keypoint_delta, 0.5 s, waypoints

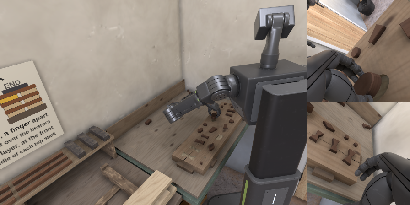R 648 684 1111, -2 100 4, -57 -5 82, 50, tips 13 8 104, 20 70 105, 5 71 106, -9 34 56, -18 33 50. L 346 746 1103, 13 97 22, -89 2 45, 28, tips 13 -17 105, 20 -58 105, 5 -58 105, -8 -35 47, -18 -36 42. Base. Camera 837, -5 47 88, 99 11 0

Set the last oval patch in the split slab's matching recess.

R500500500500500500500500500t500500500i500500500m500500500r500500500l500500500 L499504500510500489484501502t501484497i498508499m501508498r500500500l500500500 B500500500
